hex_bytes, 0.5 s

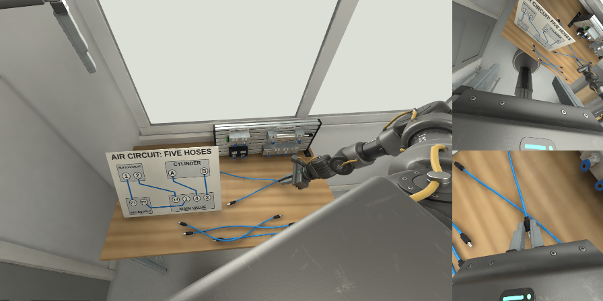R 269 764 437, -53 83 18, 28 -4 96, 12. L -255 130 243, 0 100 0, 89 0 46, 110. Base. Head -27 51. Camera 807, 0 78 63, 100 0 0

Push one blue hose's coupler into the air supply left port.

37763C4BF8BD7E6782FFF800800800800800800000800800800800800
